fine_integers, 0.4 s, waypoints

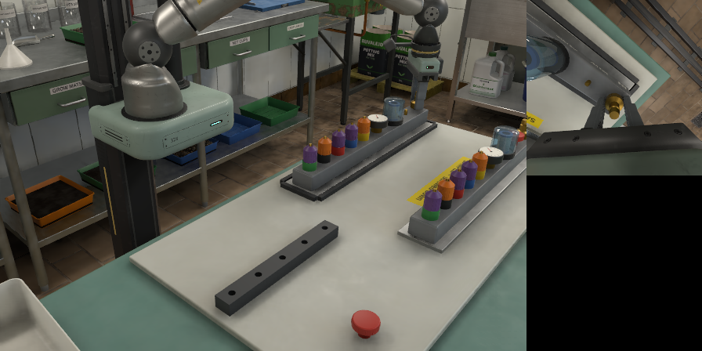R 524 456 75, 0 0 -100, -68 73 0, 31. Camera 1079 -722 542, -59 65 -48, 74 68 0
52441,45622,7462,11536,-29181,15,3054

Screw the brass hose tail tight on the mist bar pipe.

52494,45556,7450,12048,-28971,17,4393
